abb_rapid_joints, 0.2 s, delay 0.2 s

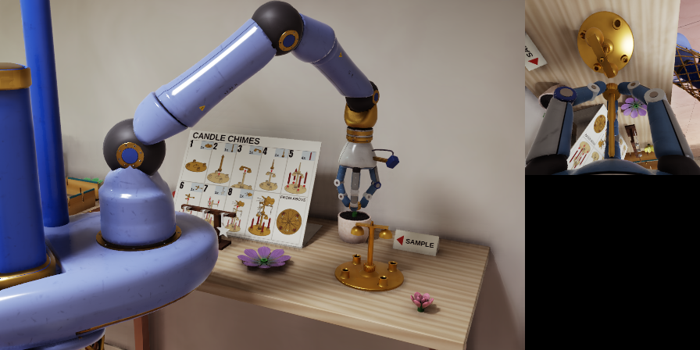R joints 29 45 38 88 -31 58 -147, 577 -32 182, -1 0 -100, -97 26 1, 21, tips 0 -19 146, 14 10 147, -16 10 147. Torso joints 584. Base. Camera -286 -985 598, 52 81 -27, 85 -53 1
MoveAbsJ [28.9,45.4,38.4,88.2,-31.2,58.2,-147.0], vmax, fine, tool0;
g_MoveTo 21.0;
Set_thumb [0.0,-19.4,146.1];
Set_index [14.1,9.7,146.6];
Set_middle [-16.4,9.6,146.9];
Set_torso [584.2];
Set_base [0.0,0.0,0.0];

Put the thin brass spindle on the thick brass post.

MoveAbsJ [29.3,50.6,37.3,80.6,-33.0,60.1,-152.5], vmax, fine, tool0;
g_MoveTo 6.4;
Set_thumb [0.0,-9.7,142.4];
Set_index [-0.9,1.6,138.7];
Set_middle [-1.5,2.5,139.8];
